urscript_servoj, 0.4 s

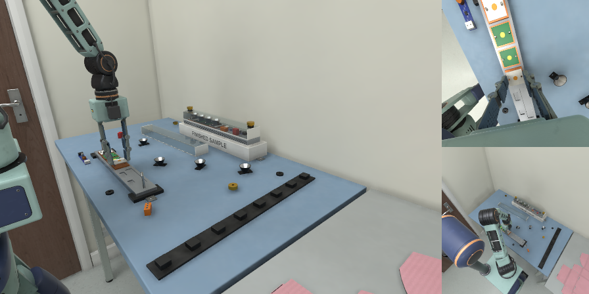R joints -58 31 -23 124 25 29 -72, 336 243 53, 0 0 -100, 100 -4 0, 39. Torso joints 409. Base. Camera 97 -579 355, 59 73 -34, 77 -64 -4
servoj([-1.0145, 0.5432, -0.3979, 2.1716, 0.4328, 0.5039, -1.2495])
rq_move(183)
set_torso([0.409])
set_base([0.000, 0.000, 0.0000])

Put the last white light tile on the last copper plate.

servoj([-1.0105, 0.5561, -0.3849, 2.1785, 0.4381, 0.4755, -1.2573])
rq_move(203)
